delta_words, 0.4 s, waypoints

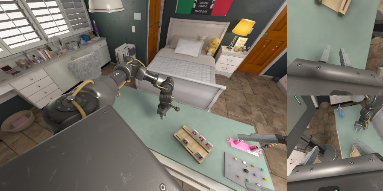R 278 309 59, -68 64 35, 40 -8 91, 110. L 152 655 404, 7 100 -6, -68 0 -74, 30. Base. Camera 795, 0 72 69, 100 0 0

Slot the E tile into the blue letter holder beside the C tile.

R right 0 L right 132 down 2 near 70 tipnear 5 cw 5 tipright 5 B500500500
